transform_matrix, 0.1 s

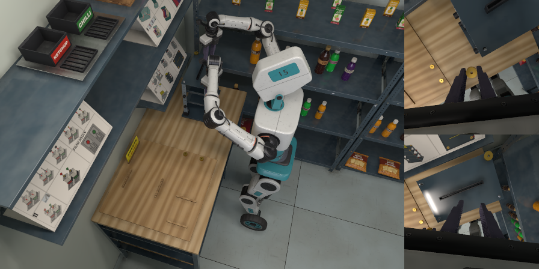R 493 -241 428, 9 -5 -100, -47 -88 0, 40. L 428 -50 333, 9 -3 -100, -35 -94 0, 26. Base. Camera 77 1092 1727, 18 -52 -83, -95 -32 -1
right matrix: 0.880 -0.467 0.086 0.493 -0.465 -0.884 -0.046 -0.241 0.098 0.001 -0.995 0.428; gripper: 0.040
left matrix: 0.933 -0.349 0.092 0.428 -0.348 -0.937 -0.031 -0.050 0.097 -0.003 -0.995 0.333; gripper: 0.026
base: 0.000 0.000 0.000

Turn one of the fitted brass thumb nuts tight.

right matrix: 0.879 -0.468 0.092 0.526 -0.465 -0.884 -0.049 -0.270 0.104 0.000 -0.995 0.405
left matrix: 0.893 -0.440 0.093 0.442 -0.438 -0.898 -0.047 -0.083 0.104 0.002 -0.995 0.353; gripper: 0.000
